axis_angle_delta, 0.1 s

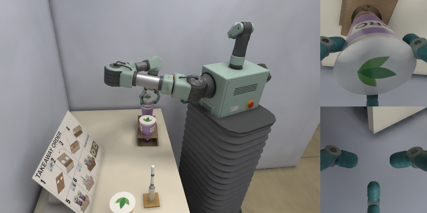R 415 42 945, 53 36 -76, 66 39 64, 45, tips 0 -30 132, 26 15 133, -27 15 133. L 359 302 1011, 8 11 -99, -43 90 7, 81, tips 0 50 146, 39 -26 147, -41 -26 147. Base. Camera -680 797 1677, 74 -42 -52, -46 -89 5

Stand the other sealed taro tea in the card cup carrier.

right position: 0.0 0.0 0.0; gripper: 4.5; thumb: 0.0 -0.1 -0.1; index: 0.0 0.0 0.0; middle: 0.1 0.0 0.0
left position: -0.3 -0.1 -3.0; rotation: 0.79 -0.61 0.00 1.0; gripper: 6.6; thumb: -0.1 -0.5 0.0; index: -2.4 0.8 -0.6; middle: 2.6 0.9 -0.6
base: 0.0 0.0 0.0
